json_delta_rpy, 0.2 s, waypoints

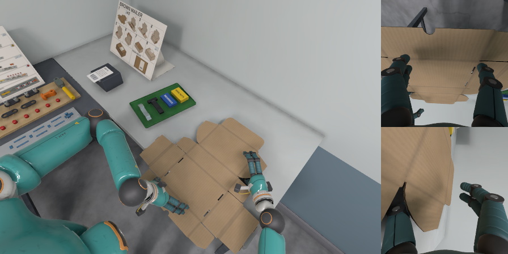R 662 -94 64, 63 74 -24, 17 17 97, 60, tips 0 -40 146, 12 38 147, -12 38 146. L 377 34 29, 44 -4 -90, 5 100 -2, 126, tips 0 75 146, 12 -74 147, -12 -74 147. Base. Camera 240 -182 759, 44 41 -80, 70 -72 2

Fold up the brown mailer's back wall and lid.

{"right": {"position": {"x": 0.1, "y": -0.2, "z": -0.8}, "rotation": {"roll": 0.0, "pitch": 0.1, "yaw": 0.0}, "thumb": {"thumb_x": 0.0, "thumb_y": 0.1, "thumb_z": 0.0}, "index": {"index_x": 0.0, "index_y": 0.2, "index_z": -0.1}, "middle": {"middle_x": 0.0, "middle_y": 0.1, "middle_z": -0.1}}, "left": {"position": {"x": 43.9, "y": -15.9, "z": 6.9}, "rotation": {"roll": -1.1, "pitch": -9.4, "yaw": 0.6}, "thumb": {"thumb_x": 0.0, "thumb_y": 0.5, "thumb_z": 0.1}}}
